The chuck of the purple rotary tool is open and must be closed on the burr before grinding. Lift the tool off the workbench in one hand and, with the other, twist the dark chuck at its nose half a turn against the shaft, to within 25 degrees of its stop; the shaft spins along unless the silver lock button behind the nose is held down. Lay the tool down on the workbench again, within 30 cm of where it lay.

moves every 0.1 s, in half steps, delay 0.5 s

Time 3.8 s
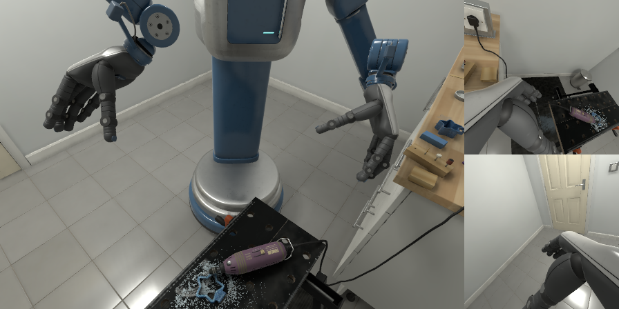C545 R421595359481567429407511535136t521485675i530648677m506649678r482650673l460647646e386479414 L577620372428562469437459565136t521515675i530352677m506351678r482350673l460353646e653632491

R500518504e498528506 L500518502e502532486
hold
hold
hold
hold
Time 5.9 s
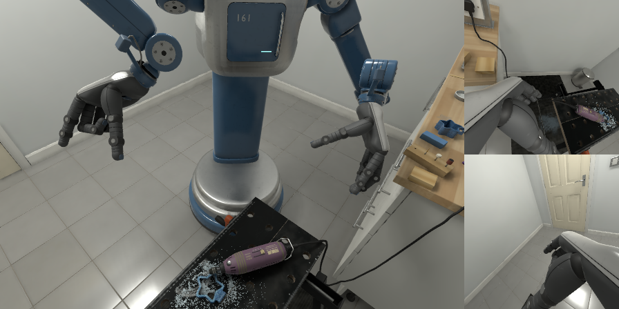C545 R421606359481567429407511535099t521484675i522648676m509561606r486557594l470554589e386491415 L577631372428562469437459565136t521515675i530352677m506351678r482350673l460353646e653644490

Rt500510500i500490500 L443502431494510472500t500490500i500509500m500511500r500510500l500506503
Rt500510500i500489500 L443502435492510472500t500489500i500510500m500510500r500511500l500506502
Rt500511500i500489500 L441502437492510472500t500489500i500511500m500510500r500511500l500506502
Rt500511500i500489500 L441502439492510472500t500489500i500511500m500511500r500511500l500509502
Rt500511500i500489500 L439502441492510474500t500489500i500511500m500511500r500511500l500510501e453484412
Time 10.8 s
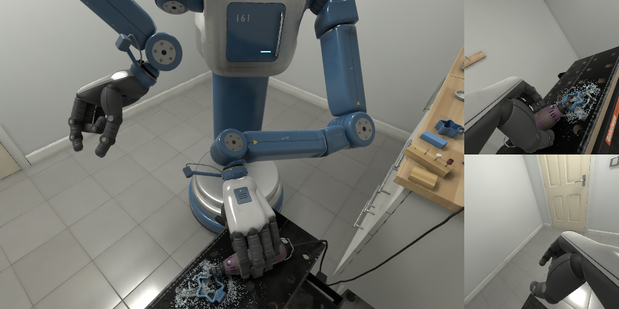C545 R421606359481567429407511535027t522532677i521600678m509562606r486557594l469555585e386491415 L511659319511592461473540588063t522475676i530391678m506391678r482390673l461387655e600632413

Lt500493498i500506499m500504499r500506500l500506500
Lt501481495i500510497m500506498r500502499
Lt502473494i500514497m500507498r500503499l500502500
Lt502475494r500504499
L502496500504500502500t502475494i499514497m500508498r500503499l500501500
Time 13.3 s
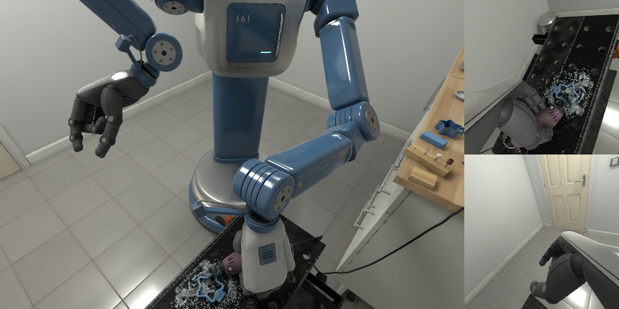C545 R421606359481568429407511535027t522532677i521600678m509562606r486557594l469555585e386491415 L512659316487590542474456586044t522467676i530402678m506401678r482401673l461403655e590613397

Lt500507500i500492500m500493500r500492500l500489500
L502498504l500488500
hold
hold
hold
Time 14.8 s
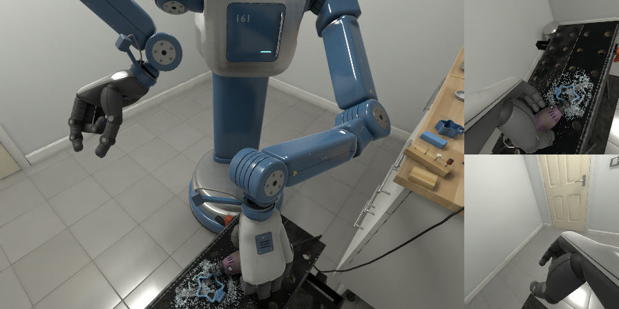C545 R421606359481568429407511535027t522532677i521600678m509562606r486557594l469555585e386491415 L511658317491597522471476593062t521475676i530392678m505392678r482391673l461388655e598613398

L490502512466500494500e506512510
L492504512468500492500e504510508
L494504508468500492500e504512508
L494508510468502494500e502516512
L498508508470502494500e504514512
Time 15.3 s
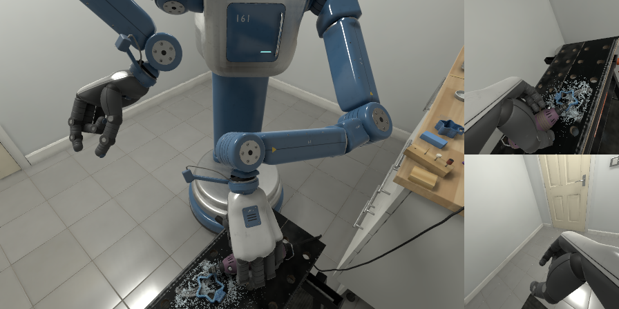C545 R421606359481568429407511535027t522532677i521600678m509562606r486557594l469555585e386490415 L508657317498600495471504596062t521475676i530392678m505392678r482391673l461388655e601617401

L500506508474500494500e502512510
L500504506482500496500
hold
hold
hold
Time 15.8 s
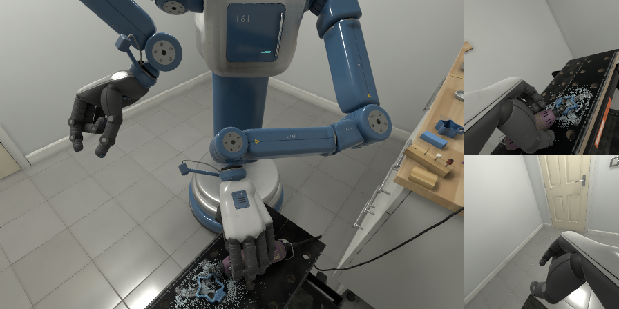C545 R421606359481567429407511535027t522532677i521600678m509562606r486557594l469555585e386490415 L506658318505593463473537589062t521475676i530392678m505392678r482391673l461388655e603620404

Lt500501501
hold
hold
hold
hold
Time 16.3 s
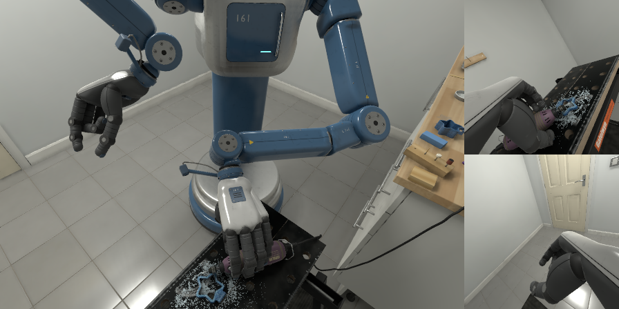C545 R421606359481567429407511535027t522532677i521600678m509562606r486557594l469555585e386491415 L506659318506590456474544586061t521475676i530392678m505392678r482391673l461388655e603621405

L502502498t500498500i500501500m500502500r500502500l500502500
L500504496t500495500i500505500m500506500r500506500l500505500
Lt500491500i500508500m500509500r500509500l500508500
Lt500490500i500510500m500510500r500510500l500510500
Lt500489500i500511500m500511500r500510500l500511500
Lt500498500i500511500m500500499r500502500l500511500
Lt500495499i500501500m500502499r501502499l501504500
Lt501483495i499503498m501504498r501503499
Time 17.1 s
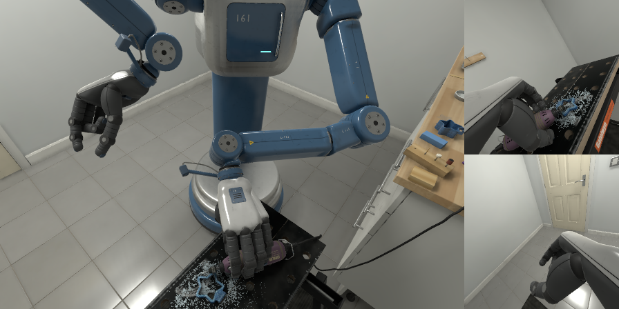C545 R421606359481567429407511535027t522532677i521600678m509562606r486557594l469555585e386491415 L505659317506590456474544586054t521471677i530395678m505396678r482395673l461392655e602622404

Lt502473492i499508497m501507498
Lt502472492i499512497m500508498r500504499l500499500
Lt501473492i500513496m500510497
Li500513497r500505499l500501500
hold
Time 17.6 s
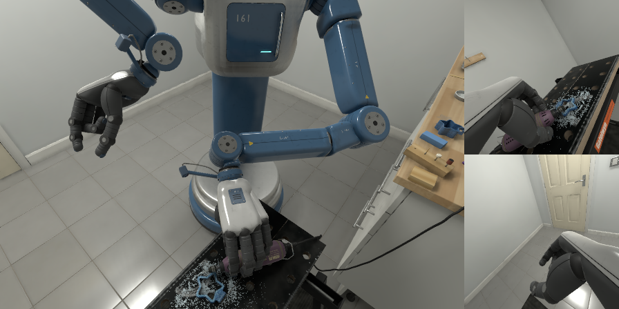C545 R421606359481567429407511535027t522532677i521600678m509562606r486557594l469555585e386491415 L505659317506590456474544586042t522466677i530404679m505401678r482402673l461405655e602622405

Li500512497
hold
hold
hold
hold
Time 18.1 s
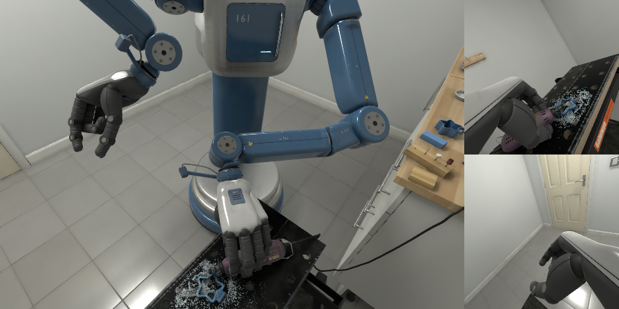C545 R421606359481567429407511535027t522532677i521600678m509562606r486557594l469555585e386490415 L505660317507590456474544586039t523463676i530404678m505401678r482402673l461405655e602622404

hold
Lt499474493
hold
hold
hold
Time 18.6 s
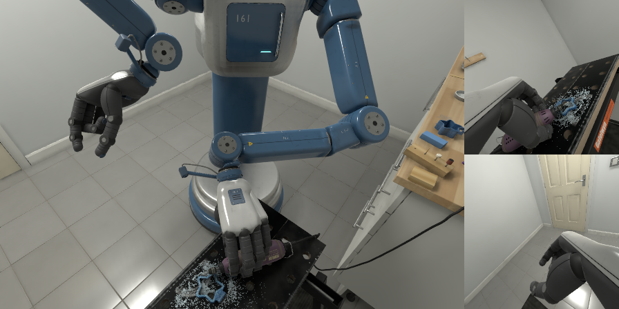C545 R421606359481567429407511535027t522532677i521600678m509562606r486557594l469555585e386490415 L505660317507590456474544586039t523463676i530404678m505401678r482402673l461405655e602622404

hold
R512488498502506496500e486518498 L504492506498502506500
R522478494504512490500e476526502 L504486508496504512500
R530470490506518486500e482514502 L506480510496506518500
R536466484508520482500 L508476512494506522500
R540464482508522480500 L512472514494506524500t498474493
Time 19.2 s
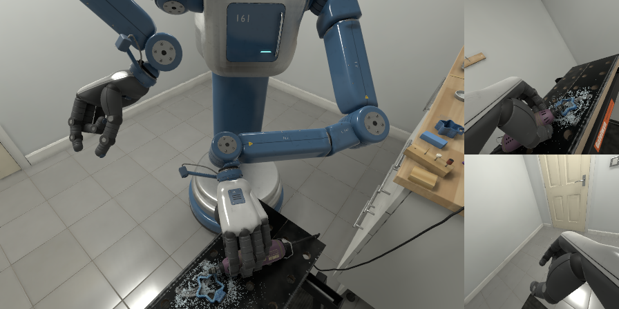C545 R421606359481567429407511535027t522532677i521600678m509562606r486557594l469555585e386490415 L505660317507590456474544586039t523463676i530404678m505401678r482402673l461405655e602622404

R540464484508522480500 L514472514498508526500
R538466484510522480500 L514472512502508528500e552500518
R536470484510522480500 L516470510506510528500
R536472482508522480500 L518472510508510526500t499473492i500512497m501510497r501505499
R536472484508522480500 L518470510510512524500
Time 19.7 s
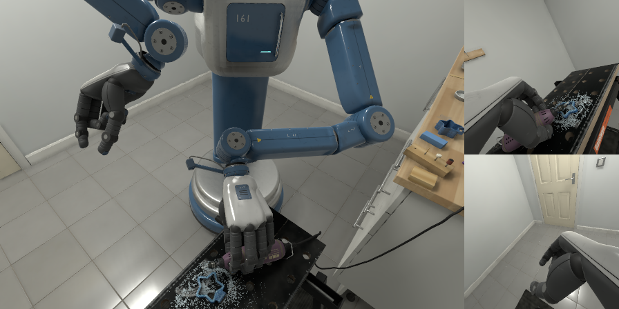C545 R428600357479574436415518549027t522532677i521600678m509562606r486557594l469555585e384492416 L506656319493588453472544585039t523463676i530404678m505401678r482402673l461405655e611624409

R538474484508522478500 L518470510512512522500
R536476484508522478500 L520468508512512522500
R536478484508522480500e508512482 L520470508512514522500e554480516
R536480486510522480500 L522472508510516522500e556476516
R536482486510522480500 L524472508510516522500e554474516
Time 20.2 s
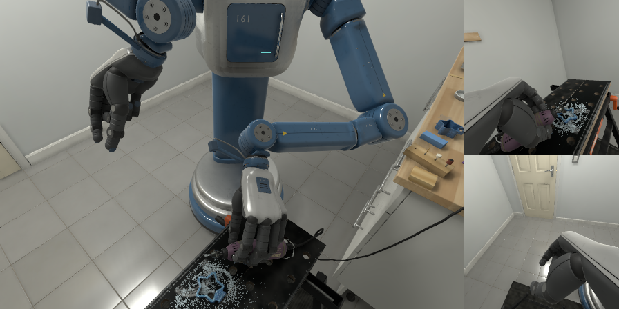C545 R438593353481583448433528569027t522532677i521600678m509562606r486557594l469555585e387490415 L508649322467585459471532590037t521463676i530406677m506402678r482402673l461405655e625623414

R534482484508522480500 L524472508512516522500
R534484484508522480500 L522474506512516520500
R534486486508522480500 L522476506512516520500t501473492i499511497m500510497l500501500
R534488486508522480500 L520478504512518520500
R534490486508522478500 L518478504510518520500
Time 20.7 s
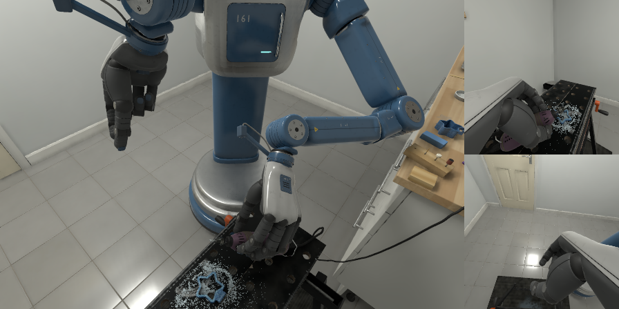C545 R447588349486590458453531582027t522532677i521600678m509562606r486557594l469555585e389492411 L511643324448581472477518596037t521463676i530406677m506402678r482402673l461405655e639618418

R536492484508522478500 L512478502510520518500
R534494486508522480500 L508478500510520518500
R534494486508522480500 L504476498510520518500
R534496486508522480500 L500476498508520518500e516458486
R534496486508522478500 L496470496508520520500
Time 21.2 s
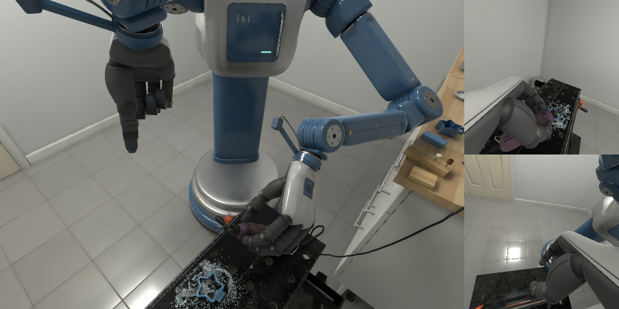C545 R457585346494595468477530593027t522532677i521600678m509562606r486557594l469555585e391494408 L515637327432572490490504599037t521462676i530406677m506402678r482402673l461406655e650611422

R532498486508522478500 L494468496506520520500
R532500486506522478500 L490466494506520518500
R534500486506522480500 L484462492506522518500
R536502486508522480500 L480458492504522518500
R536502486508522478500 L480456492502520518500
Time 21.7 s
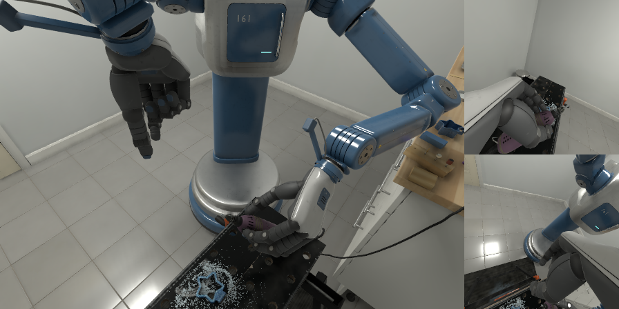C545 R467584342505597477501523597027t522532677i521600678m509562606r486557594l469555585e392498404 L515632328421560510509495600037t522462676i530406677m505403678r482403673l461406655e655601419

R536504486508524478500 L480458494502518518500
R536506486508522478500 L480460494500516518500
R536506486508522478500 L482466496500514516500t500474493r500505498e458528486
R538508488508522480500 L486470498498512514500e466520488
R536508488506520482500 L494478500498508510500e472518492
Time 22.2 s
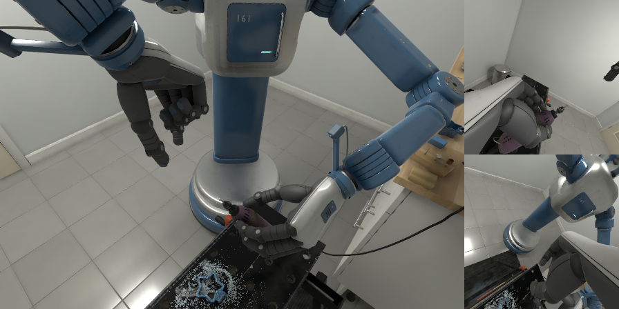C545 R477585337518597482525513596027t522532677i521600678m509562606r486557594l469555585e392503401 L511623327416546529529492595037t521462676i530406677m505403678r482403673l461406655e650601415

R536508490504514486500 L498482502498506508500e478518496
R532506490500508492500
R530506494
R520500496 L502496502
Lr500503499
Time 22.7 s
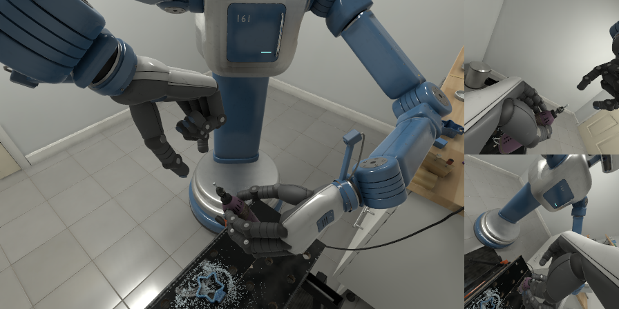C545 R487586333532594485546499589027t522532677i521600678m509562606r486557594l469555585e391510399 L506614325415535540542497591037t521462676i530406677m505403678r482403672l461406655e642607412

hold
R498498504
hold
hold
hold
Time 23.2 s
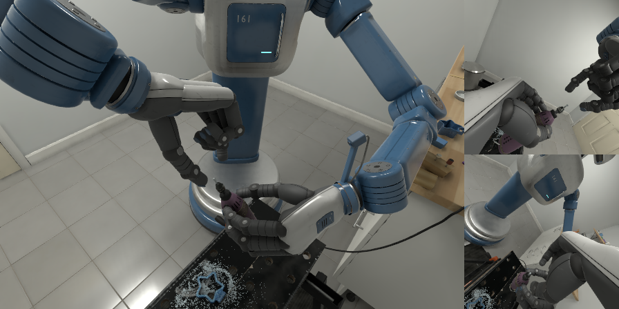C545 R494588331535592485550495586027t522532677i521600678m509562606r486557594l469555585e393511397 L506613325415533542544498590037t521462676i530406677m505403678r482403672l461406655e641608412

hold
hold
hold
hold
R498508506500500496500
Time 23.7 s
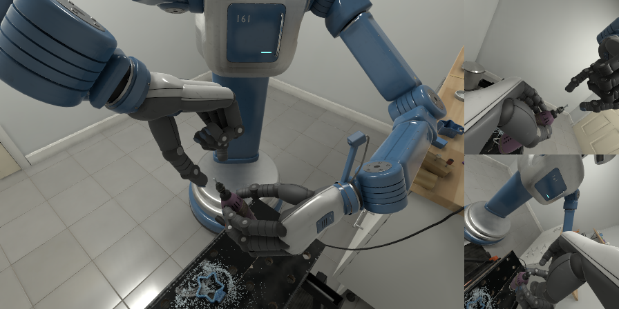C545 R494588331535592484550496587027t522532677i521600678m509562606r486557594l469555585e393511397 L506613325415533542544498590037t521462676i530406677m505403678r482403672l461406655e641608412

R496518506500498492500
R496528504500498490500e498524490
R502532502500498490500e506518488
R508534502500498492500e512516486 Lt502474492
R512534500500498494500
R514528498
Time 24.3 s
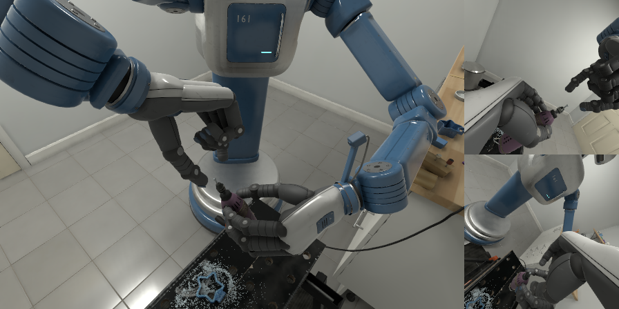C545 R494589331537592484550495587027t522532677i521600678m509562606r486557594l469555585e391513397 L506613325415533542544498590037t521462676i530406677m505403678r482403672l461406655e641608412

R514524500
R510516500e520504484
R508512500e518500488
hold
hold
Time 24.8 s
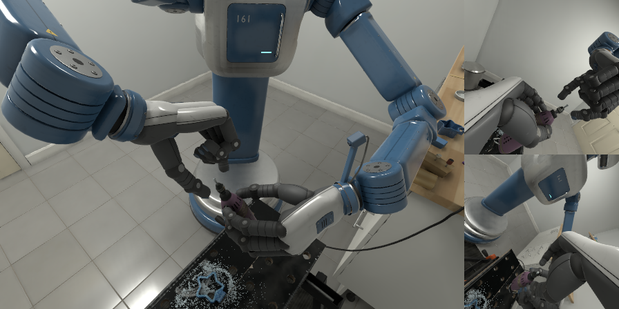C545 R495598331544589486548491587027t522532677i521600678m509562606r486557594l469555585e392517395 L506613325415533542544498590037t521462676i530406677m505403678r482403672l461406655e641608412

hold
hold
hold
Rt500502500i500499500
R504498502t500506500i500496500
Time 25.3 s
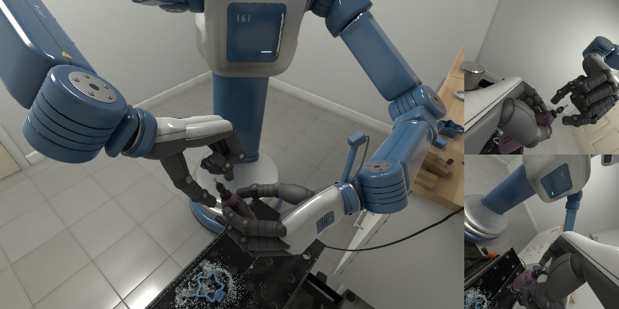C545 R497602330544589485548491587027t522532677i521600678m509562606r486557594l469555585e394517394 L506613325415533542544498590037t521462676i530406677m505403678r482403672l461406655e641608412

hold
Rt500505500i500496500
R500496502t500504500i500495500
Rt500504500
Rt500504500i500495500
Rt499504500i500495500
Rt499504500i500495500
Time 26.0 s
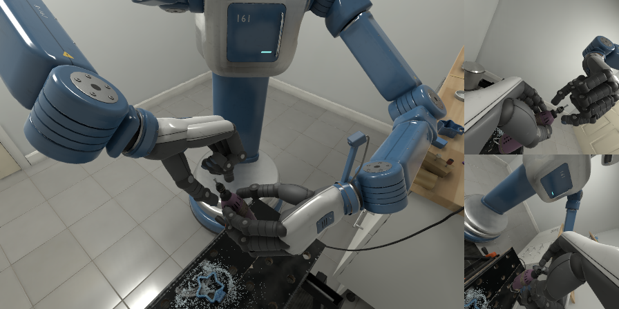C545 R498602330544589486548491587019t522539677i522596678m509562605r486557594l469555585e394517393 L506613325415533542544498590037t521462676i530406677m505403678r482403672l461406655e641608412

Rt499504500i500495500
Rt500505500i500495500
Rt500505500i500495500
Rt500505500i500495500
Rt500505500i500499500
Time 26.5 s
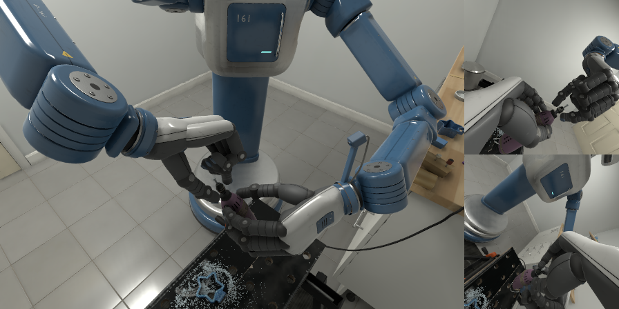C545 R498602330544589485548491587010t521544677i522589678m509562605r486557594l469555585e394517393 L506613325415533542544498590037t521462676i530406677m505403678r482403672l461406655e641608412

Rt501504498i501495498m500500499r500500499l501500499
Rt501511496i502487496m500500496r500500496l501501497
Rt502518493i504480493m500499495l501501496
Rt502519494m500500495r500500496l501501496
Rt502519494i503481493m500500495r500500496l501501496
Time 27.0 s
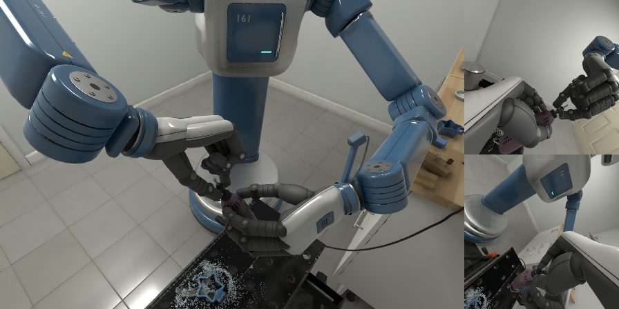C545 R498602330544589485548491587002t521550677i522584679m509562606r486557594l469555585e394517393 L506613325415533542544498590037t521462676i530405677m505403678r482403672l461406655e641608412

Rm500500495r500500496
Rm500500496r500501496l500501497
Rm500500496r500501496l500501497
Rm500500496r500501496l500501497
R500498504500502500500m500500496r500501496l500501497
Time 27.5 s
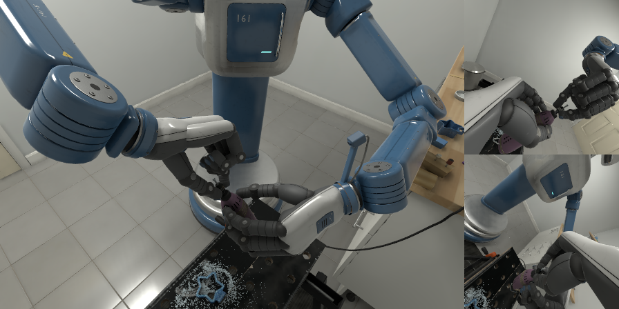C545 R498602330544589486548491587000t522551676i523582678m509562599r486557589l470557580e394517393 L506613325415533542544499590037t521462676i530405677m505403678r482403672l461406655e641608412

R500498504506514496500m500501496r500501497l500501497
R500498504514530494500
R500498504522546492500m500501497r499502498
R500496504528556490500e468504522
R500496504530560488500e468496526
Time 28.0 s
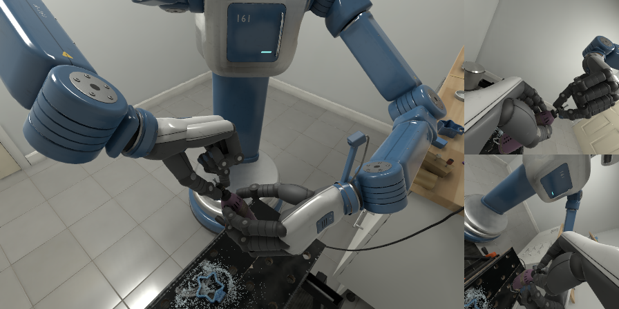C545 R498602330544589485548490587000t522551676i522582678m509562593r486558582l469558575e394517394 L506613325415533542544498590037t521462676i530405677m505403678r482403672l461406655e641608412

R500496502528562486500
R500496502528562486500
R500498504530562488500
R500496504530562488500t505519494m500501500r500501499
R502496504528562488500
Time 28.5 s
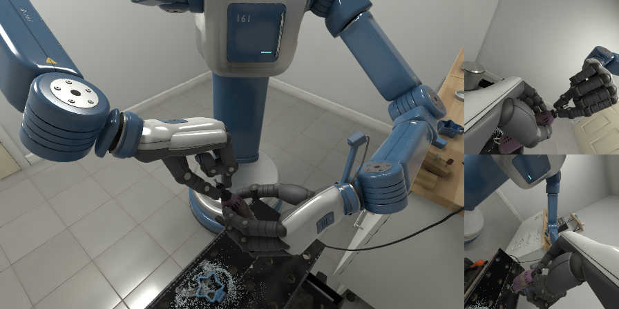C545 R498602330544589486580469552000t519551676i523582678m510563589r486560580l469559573e386516399 L506613325415533542544498590037t521462676i530405677m505403678r482403672l461406655e641608412

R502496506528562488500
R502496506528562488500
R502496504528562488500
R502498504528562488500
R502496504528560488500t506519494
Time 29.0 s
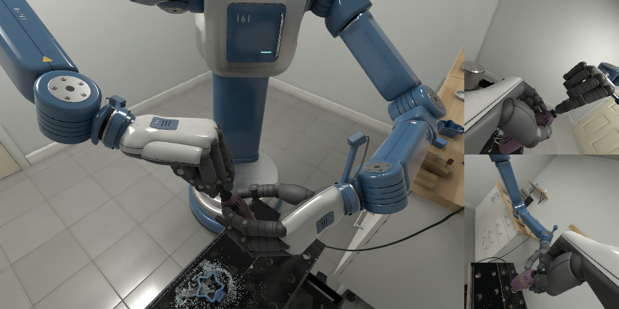C545 R498602330544589486590456499001t519551676i523582678m510564589r486561580l469559573e376515409 L506613325415533542544498590037t521462676i530405677m505403678r482403672l461406655e641608412

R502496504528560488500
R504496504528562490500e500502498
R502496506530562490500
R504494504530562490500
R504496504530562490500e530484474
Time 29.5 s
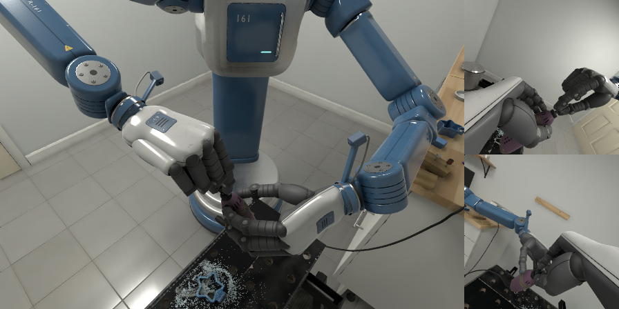C545 R497602330545588486564457436001t519551676i523582678m510564589r486561579l469559573e369515416 L506612325415533542544498590037t521462676i530405677m505403678r482403672l461406655e641608412

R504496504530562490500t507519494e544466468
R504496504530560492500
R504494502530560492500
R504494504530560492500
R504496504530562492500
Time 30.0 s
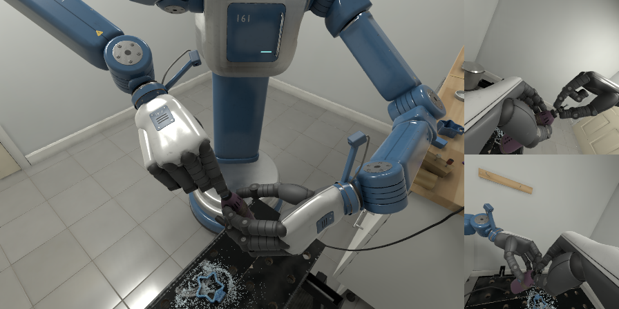C545 R497602330546588486520474405001t520551676i523582678m510564589r486561579l469559573e371514416 L506612325415533542544499590037t521462676i530405677m506403678r482403672l461406655e641608412

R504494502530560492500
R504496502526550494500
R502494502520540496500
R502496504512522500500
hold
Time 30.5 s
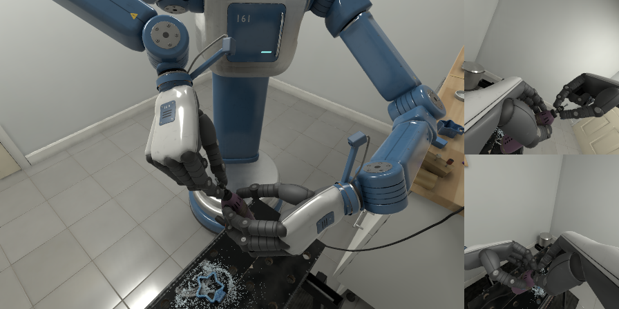C545 R497602330546587485460505408001t520551676i523582678m510564589r486561579l469559573e383505408 L506612325415532542544498590037t521462676i530405677m506403678r482403672l461406655e641608412

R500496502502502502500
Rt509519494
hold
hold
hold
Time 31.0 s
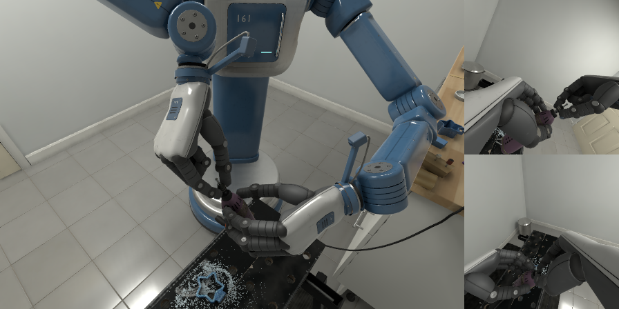C545 R498602330545588485441517421000t519551676i523582678m510564589r486561579l469559573e392500404 L506612325415532542544498590037t522462676i530405678m506403678r482403672l461406655e641608412

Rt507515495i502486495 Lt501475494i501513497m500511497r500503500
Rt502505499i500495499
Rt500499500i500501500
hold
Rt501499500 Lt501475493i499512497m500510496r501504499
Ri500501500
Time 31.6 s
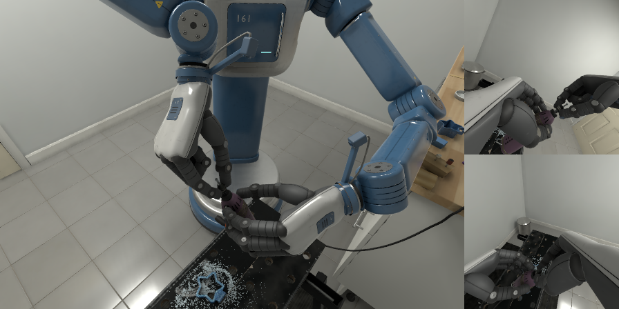C545 R498602330544588485440517422001t520551676i523582678m510564589r486561579l469559573e392499403 L506612325415533542544498590037t522462676i530405678m506402678r482403672l461406655e641608412

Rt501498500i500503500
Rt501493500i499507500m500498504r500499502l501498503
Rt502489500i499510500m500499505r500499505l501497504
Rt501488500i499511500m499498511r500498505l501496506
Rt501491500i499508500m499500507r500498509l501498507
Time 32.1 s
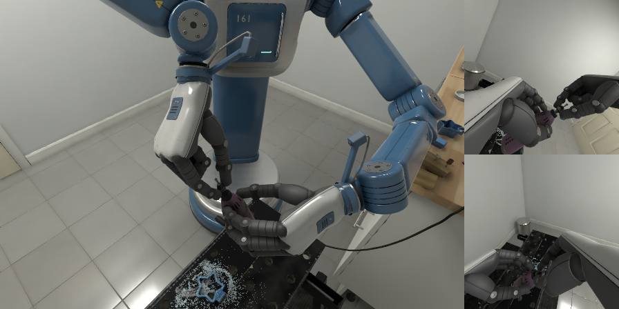C545 R498602330544588485440517422004t519549676i523584678m510564589r486561579l469559573e392499403 L506613325415533542544498590037t521462677i531405678m505403679r482404673l461406655e641608412

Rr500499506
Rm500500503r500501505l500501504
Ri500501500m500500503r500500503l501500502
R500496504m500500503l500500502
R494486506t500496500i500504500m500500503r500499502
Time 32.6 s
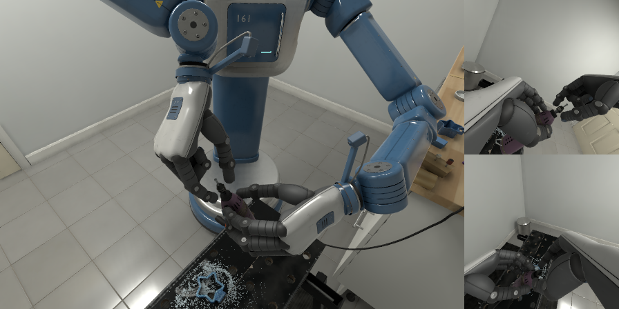C545 R498602330544588485440517422021t521537676i522596678m509562597r486559585l469555578e392499403 L506613325415533542544499590037t521462677i530405678m505403678r482404673l461406655e641608412

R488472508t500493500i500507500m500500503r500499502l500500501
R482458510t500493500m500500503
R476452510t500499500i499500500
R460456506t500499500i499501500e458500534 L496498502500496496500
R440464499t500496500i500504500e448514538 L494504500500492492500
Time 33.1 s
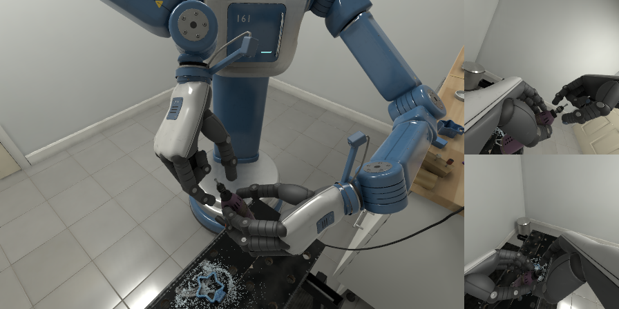C545 R497601330544588485440517422027t521533676i522600678m509562603r486558592l469555584e392499404 L506613325415533542544499590037t521462677i530405678m505403678r482404673l461406655e641608412

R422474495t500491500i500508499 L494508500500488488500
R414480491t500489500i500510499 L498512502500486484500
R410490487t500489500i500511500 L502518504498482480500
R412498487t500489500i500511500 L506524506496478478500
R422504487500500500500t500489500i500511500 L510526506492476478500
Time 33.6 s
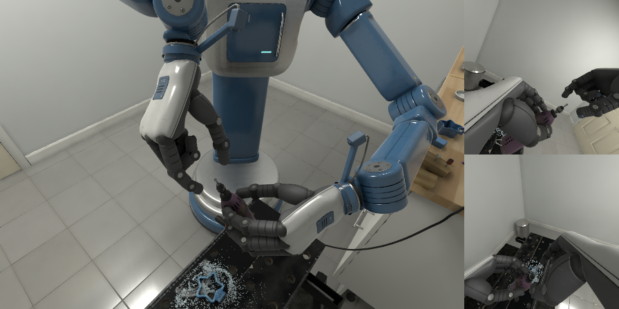C545 R490592331544588485440517422035t521528676i521606678m509562605r486557594l469555584e382498413 L506613325415534540542497591037t521462677i530405678m505403678r482404673l461406655e642606412

R436502489i500507500e464534526 L512526506492476480500e524448492
R452500494 L512524508492478480500e514468496
R466496496 L510524508492480480500e502498500
R484496498 L508524508490480480500e492526506
R496496502 L508524506488478480500e486536506
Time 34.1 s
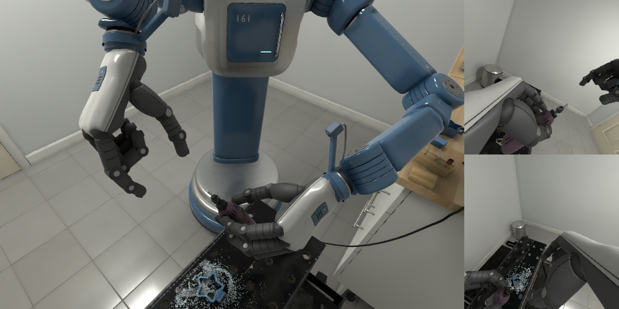C545 R467589327545588485440517422059t521512677i521622678m509562605r486557594l469555584e366505427 L505620325416548526526493596037t521462677i530405678m505403679r482404673l461406655e650594411

L506524506488478480500
L506524506488480480500
R502496502 L504524506486480478500
L502526506486480478500
L498526504486482478500
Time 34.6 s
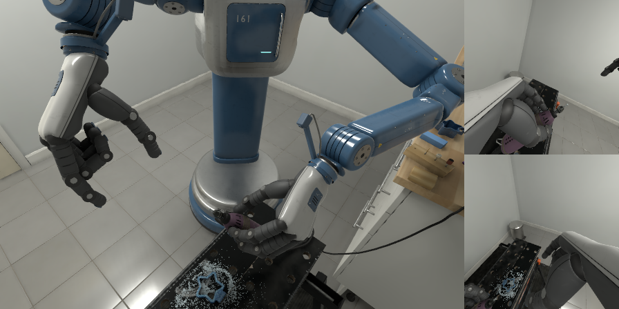C545 R457589325545588485441517422067t521506677i521627678m509562605r486557594l469555584e361509431 L508628325423564505506499600037t521462677i530405678m505403679r482404673l461406655e651595413

L498526502486482476500
L494526502486482476500
L492526502486484476500t503474493m501511496r500503499
L490530500486484476500
L488532500486484474500e442520479
